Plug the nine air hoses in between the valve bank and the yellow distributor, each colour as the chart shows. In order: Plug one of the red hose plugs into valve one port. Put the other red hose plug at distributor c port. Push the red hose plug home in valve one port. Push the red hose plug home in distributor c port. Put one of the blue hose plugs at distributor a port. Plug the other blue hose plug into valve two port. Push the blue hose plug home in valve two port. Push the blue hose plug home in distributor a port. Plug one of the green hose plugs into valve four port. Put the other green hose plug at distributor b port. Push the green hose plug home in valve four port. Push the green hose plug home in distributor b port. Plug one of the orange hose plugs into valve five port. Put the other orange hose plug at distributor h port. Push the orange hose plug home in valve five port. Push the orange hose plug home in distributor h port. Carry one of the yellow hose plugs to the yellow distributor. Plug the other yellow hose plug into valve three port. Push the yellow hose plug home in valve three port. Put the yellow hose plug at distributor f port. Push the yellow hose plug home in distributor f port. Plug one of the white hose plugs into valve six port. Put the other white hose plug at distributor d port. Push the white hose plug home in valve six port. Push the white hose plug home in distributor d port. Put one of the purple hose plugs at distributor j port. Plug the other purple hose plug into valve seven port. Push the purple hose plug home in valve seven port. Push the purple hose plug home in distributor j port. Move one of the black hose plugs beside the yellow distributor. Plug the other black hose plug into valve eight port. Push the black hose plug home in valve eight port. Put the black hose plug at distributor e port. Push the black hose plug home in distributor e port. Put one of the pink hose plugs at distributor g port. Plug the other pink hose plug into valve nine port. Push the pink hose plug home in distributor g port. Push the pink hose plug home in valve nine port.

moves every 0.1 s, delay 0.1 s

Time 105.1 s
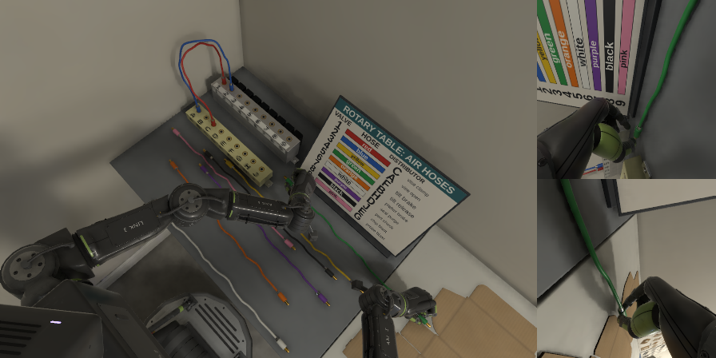C566 R609760255548568445575500566001t515535624i517559626m506545563r490543556l478542551e546683204 L522759356452568555424500435007t515469623i516438624m506457574r490460565l479461559e453697313

L498507500t500494499i500505499m500500498r500500499l500500499e502508491
L498504499t499503501i499497501m500500501r500500501l500500501e502507493
Rt504518494 L498501499t500497500i500503500m500500499r500500499l500500499
Lt500505501i499495501m500500502r500500501l500500501
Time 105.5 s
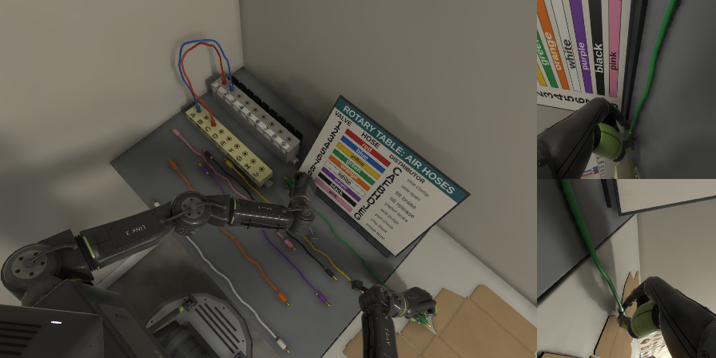C566 R609760255548568445575500566001t515535624i517559626m506545563r490543556l478542551e546683204 L522763356452568556424500435005t515467623i516439624m506457573r490460565l479461559e454701310

Lt500505501m500500501
Lt500506501i499495501
Lt501505501
Li500498501
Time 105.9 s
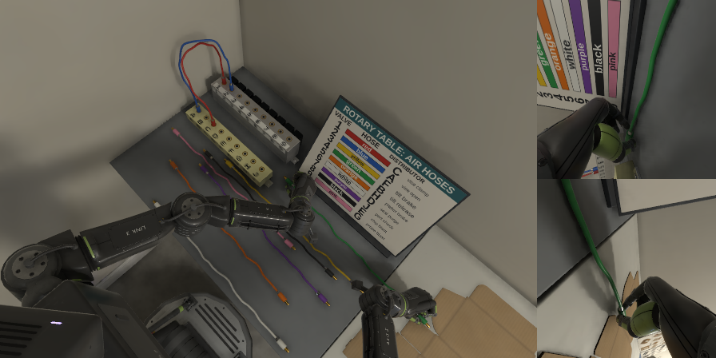C566 R609760255548568445575500566001t518535624i517559626m506545563r490543556l478542551e546683204 L522763356452568556424500435010t514471624i515435625m506457574r490460566l479461560e454701310

Rt501517494 L497499501t501496501i500504501
L497500503t501495500i501505500
L496500505t501494500i501508500
Lt501493499i501508499
